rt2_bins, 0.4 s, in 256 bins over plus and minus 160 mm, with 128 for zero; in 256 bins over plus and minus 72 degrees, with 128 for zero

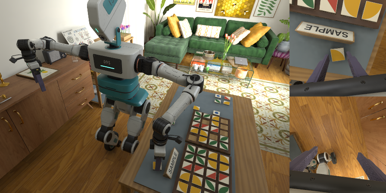R 350 -390 240, 0 0 -100, -42 -91 0, 128. L 435 458 44, 0 0 -100, 93 36 0, 55. Base. Camera 951 598 818, -76 -32 -57, -40 91 2

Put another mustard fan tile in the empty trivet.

0 128 128 128 128 128 128 0 128 128 116 128 128 128 173 128 128 128
